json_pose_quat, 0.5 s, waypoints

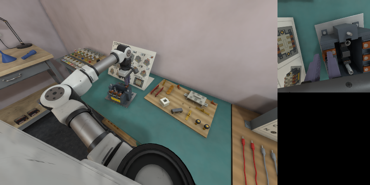R 698 276 109, 0 0 -100, -99 10 0, 16. Base. Head 20 47. Camera 245 27 551, 64 23 -73, 34 -94 0
{"arm": {"position": [0.698, 0.276, 0.109], "rotation": [0.001, 0.671, -0.742, 0.000], "gripper": 0.016}, "base": [0.000, 0.000, 0.000], "head": [0.345, 0.820]}

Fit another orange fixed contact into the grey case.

{"arm": {"position": [0.774, 0.132, 0.121], "rotation": [0.012, 0.762, -0.646, 0.035]}}
